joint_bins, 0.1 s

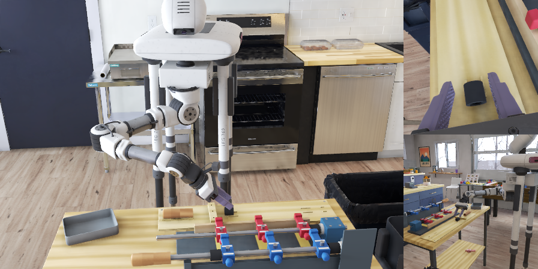R joints 53 85 -94 120 -64 51 -46, 620 215 882, -15 73 -67, 98 20 0, 45. Torso joints 596. Base. Camera 1898 308 1670, -91 -13 -39, -13 99 -2

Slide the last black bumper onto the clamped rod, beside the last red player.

129 125 125 127 126 126 125 105 128 128 128 128
